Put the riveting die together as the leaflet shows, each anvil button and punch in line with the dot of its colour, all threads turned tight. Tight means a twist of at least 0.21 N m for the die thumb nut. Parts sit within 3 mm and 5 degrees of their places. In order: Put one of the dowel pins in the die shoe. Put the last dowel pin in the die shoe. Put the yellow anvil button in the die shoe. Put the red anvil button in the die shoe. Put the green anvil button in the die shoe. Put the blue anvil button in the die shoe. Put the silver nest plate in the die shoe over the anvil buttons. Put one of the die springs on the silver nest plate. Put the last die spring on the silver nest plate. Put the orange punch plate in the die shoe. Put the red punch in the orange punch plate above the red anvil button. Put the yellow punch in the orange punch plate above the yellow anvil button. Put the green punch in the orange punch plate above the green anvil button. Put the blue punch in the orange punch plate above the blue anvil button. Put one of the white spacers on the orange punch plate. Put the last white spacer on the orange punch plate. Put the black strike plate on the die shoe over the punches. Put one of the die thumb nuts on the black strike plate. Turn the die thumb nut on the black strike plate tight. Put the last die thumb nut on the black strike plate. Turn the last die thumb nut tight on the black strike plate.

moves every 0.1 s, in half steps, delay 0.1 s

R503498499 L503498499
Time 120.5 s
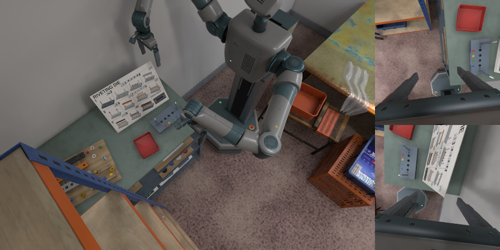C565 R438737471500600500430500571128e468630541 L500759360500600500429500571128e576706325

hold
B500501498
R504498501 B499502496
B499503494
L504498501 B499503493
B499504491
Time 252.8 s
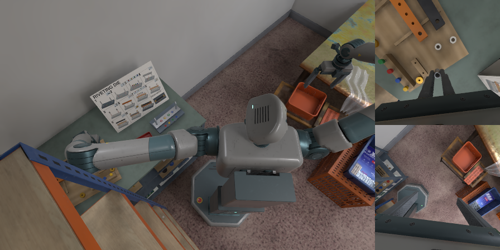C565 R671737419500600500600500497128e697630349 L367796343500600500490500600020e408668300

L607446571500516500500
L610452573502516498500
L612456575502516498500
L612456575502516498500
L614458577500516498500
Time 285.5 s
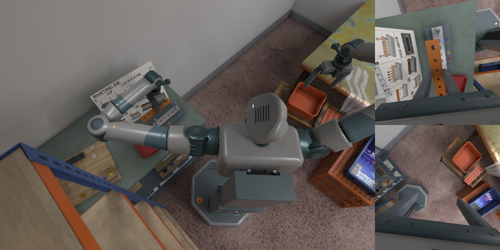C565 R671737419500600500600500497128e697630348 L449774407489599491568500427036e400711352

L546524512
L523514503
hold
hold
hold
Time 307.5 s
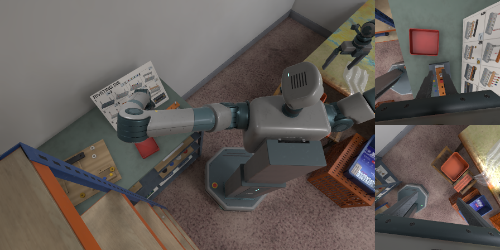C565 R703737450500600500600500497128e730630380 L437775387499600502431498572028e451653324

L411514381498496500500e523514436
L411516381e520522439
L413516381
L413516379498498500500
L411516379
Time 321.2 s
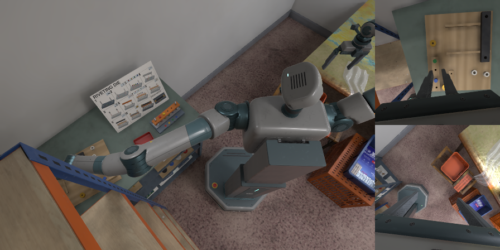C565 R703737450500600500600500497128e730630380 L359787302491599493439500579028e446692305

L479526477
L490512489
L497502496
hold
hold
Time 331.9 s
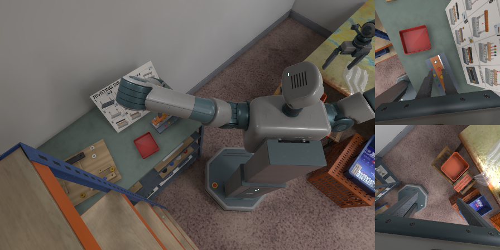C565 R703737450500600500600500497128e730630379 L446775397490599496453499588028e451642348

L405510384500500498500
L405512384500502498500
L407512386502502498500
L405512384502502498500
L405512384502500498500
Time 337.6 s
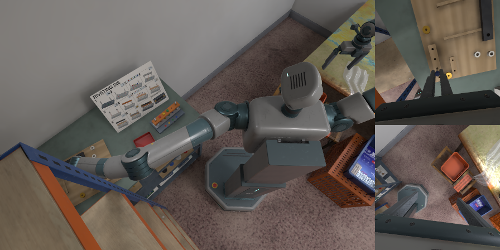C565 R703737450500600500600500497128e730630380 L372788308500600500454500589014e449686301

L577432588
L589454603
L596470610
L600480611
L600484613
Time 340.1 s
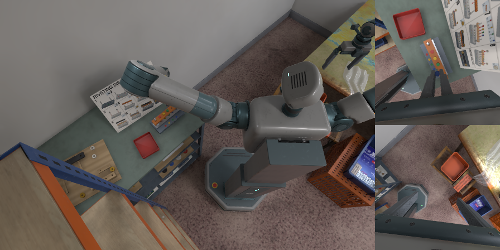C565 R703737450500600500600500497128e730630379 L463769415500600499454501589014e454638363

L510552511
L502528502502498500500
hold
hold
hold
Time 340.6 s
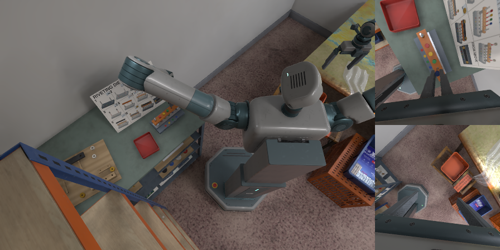C565 R703737450500600500600500497128e730630379 L465777418500600500453500588014e451642368

hold
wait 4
L499498496
hold
hold
hold
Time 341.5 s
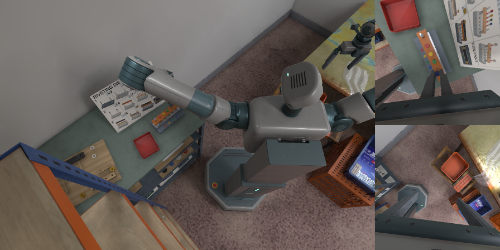C565 R703737450500600500600500497128e730630379 L465778417500600500453500588014e451642368

L500508498502500502500
L500518498
L500528498
L500532498502500500500
L500542498
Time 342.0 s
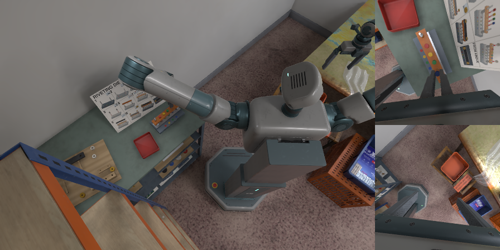C565 R703737450500600500600500497128e730630379 L465781418500600501453499588014e450644370

L500550498
L500548498
L500538498
L500522498
hold
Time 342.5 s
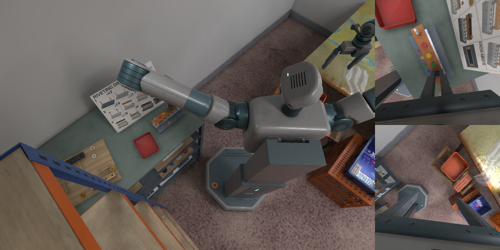C565 R703737450500600500600500497128e730630379 L465790418500600501453499588014e445652374

hold
hold
hold
L499504496500500500522
hold
hold
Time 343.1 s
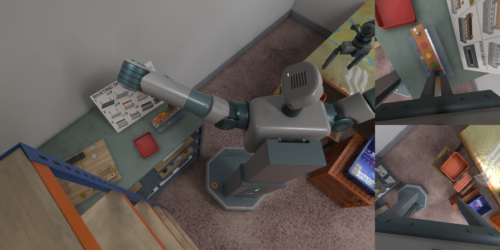C565 R703737450500600500600500497128e730630379 L465790418500600501453499588020e445652374

L501502496
L501500496
L501484496
L501466496
L502436498
L502418498
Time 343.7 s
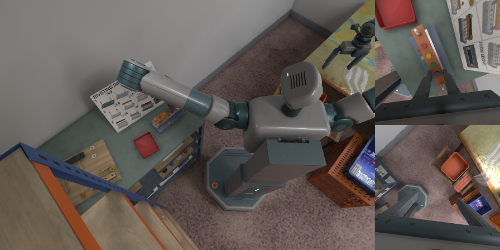C565 R703737450500600500600500497128e730630379 L465788417500600501453499588036e446650373

L502420498
L502436498e528454472
L502462498
hold
hold
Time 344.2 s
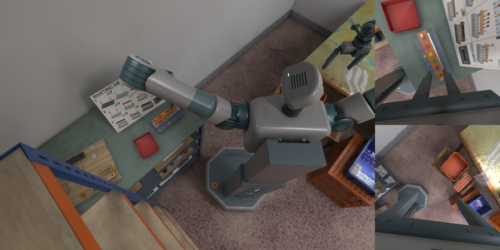C565 R703737450500600500600500497128e730630379 L465775417500600502453498588036e453639367

hold
L500496498
hold
hold
hold
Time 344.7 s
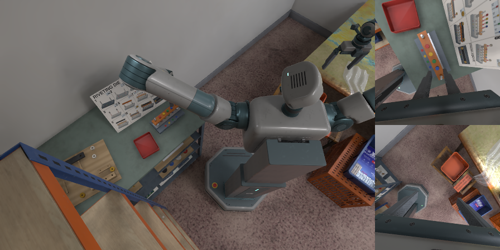C565 R703737450500600500600500497128e730630380 L465774417500600501453499588036e453639366

B497503500
B489511500
L499500496 B478523499
B468533499
B463539499
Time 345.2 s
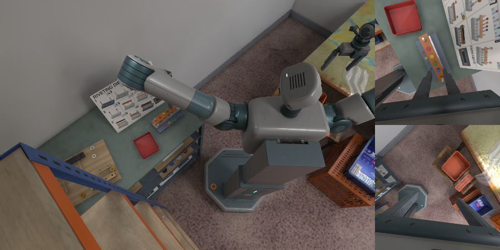C565 R700738447499600499600501497128e725630375 L462774414499600501453499588036e449639362

B463538499
B469533499
B479522500
B491510500
hold
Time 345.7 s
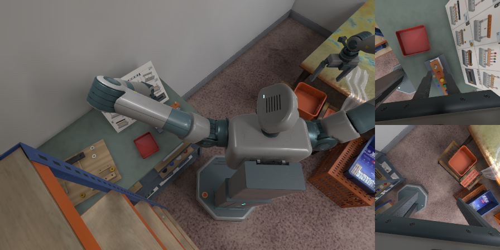C565 R679736428501600500600499497128e707630359 L441775396501600502453499588036e430639346

hold
hold
hold
hold
hold
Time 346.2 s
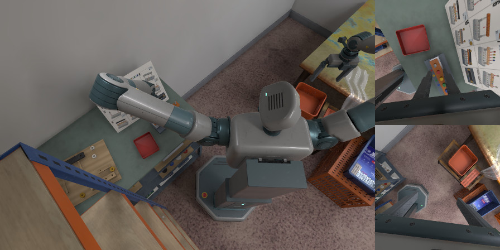C565 R681737430500600500600500497128e707630358 L443774398500600501453499588036e431639346

hold
hold
hold
hold
hold
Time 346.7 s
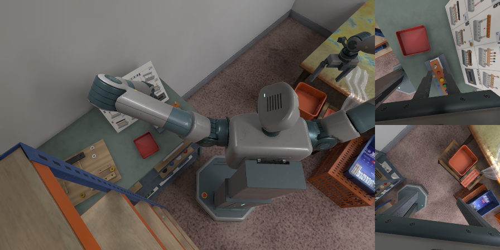C565 R681737430500600500600500497128e707630359 L443774398500600501453499588036e430639347

L487486492
L470474486
L434470473
L403476457
L380492448
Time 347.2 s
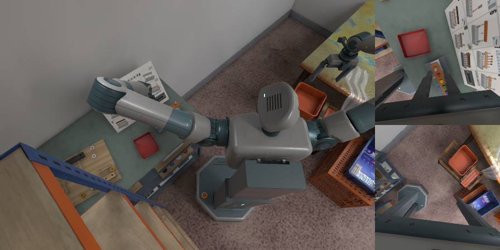C565 R681737429500600500600500497128e707630359 L438771396500600502453499588036e431638341

L367506444
L363518443
L360522441
L360524441498502502500
L360524441
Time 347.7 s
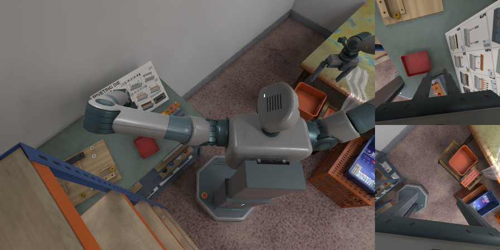C565 R681737429500600500600500497128e707630359 L410773385501600502453499588036e426647324

L360524441
L360524441498500502500
L360524441
L360526441
L361524443498500502500
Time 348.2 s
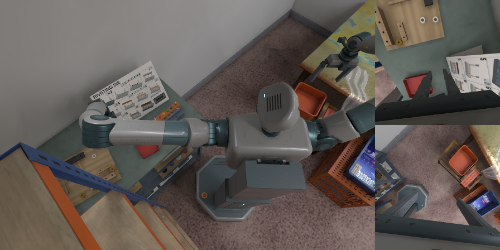C565 R681737429500600500600500497128e707630359 L384777374501600501454499589036e421656319

L361524443
L361526443
L363532443
L371540446
L384548452498502502500
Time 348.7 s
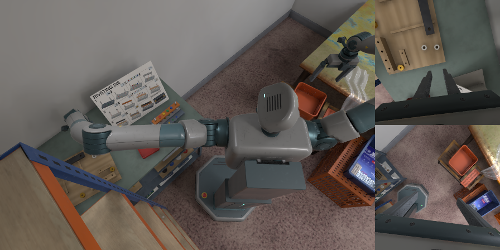C565 R681737429500600500600500497128e707630359 L356783363501600501454500589036e414672319

L412550464
L442546476
L470530486
hold
hold
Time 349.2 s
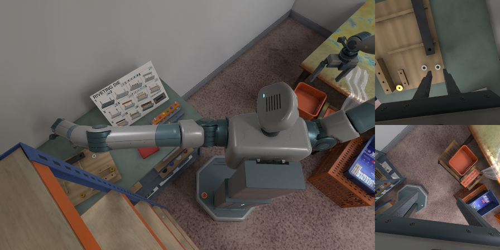C565 R681737429500600500600500497128e707630359 L339793356501600501455500589036e409689326

hold
hold
hold
hold
L502498500
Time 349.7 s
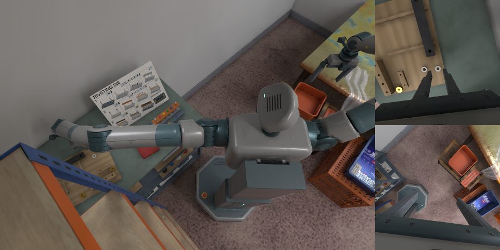C565 R681737429500600500600500497128e707630359 L338793356500600500455500589036e409689327

hold
hold
hold
hold
L504498497
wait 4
L502512500
L502526500
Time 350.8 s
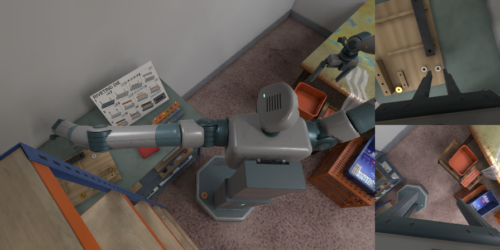C565 R681737429500600500600500497128e707630359 L339794356500600500454500589036e409689326

L504546501
L504556501498498502500
L502560500
L504558499
L502548498
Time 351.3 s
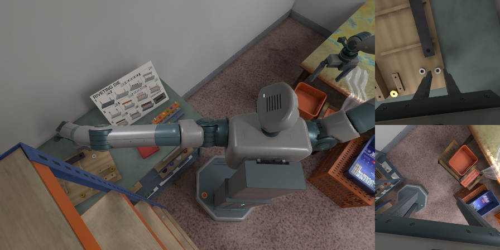C565 R681737429500600500600500497128e707630359 L339803357500600500454500589036e408694329

L502536500
L502520500
hold
hold
L502498498
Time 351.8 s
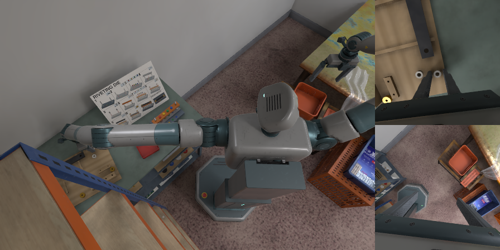C565 R681737429500600500600500497128e707630359 L339810357500600500454500589036e408698332

hold
hold
hold
L502498498500500500464
hold
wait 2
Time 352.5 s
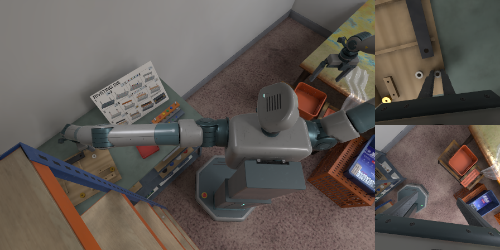C565 R681737429500600500600500497128e707630359 L339810357500600499454500589021e408698332

L502486500
L504468499
L521448503
L548432513
L578426525
L602428536
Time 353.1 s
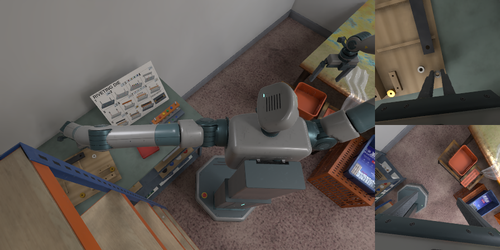C565 R681737429500600500600500497128e707630359 L343803358499600499454500589021e409692328

L617438542e528400468
L626448547
L630456546
L632458548
L632460546
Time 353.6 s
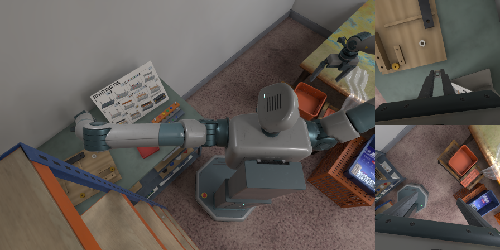C565 R681737429500600500600500497128e707630359 L366791367498600499454500589021e414672322

L632460546
L632462546502498498500
L632462546
L634462546
L632462546
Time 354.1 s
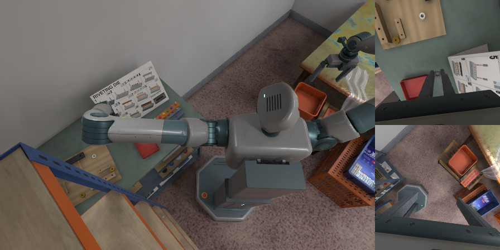C565 R681737429500600500600500497128e707630359 L392784377498600500453500588021e420658323

L631462544
L632462546
L632464546
L632466546
L630476544
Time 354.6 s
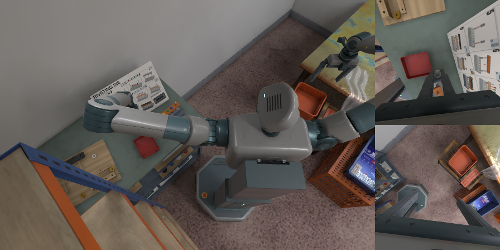C565 R681737429500600500600500497128e707630359 L421776387499600500453500588021e426645331

L623488543
L604504536
L574516526
L544520514
L521516505
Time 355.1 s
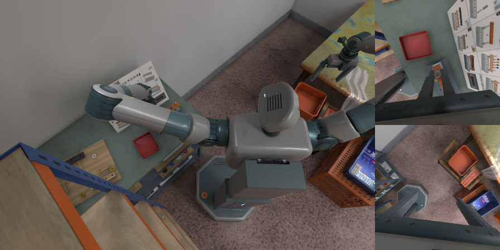C565 R681737429500600500600500497128e707630359 L439776394499600499453500588021e427644340

hold
hold
L502498498
hold
hold
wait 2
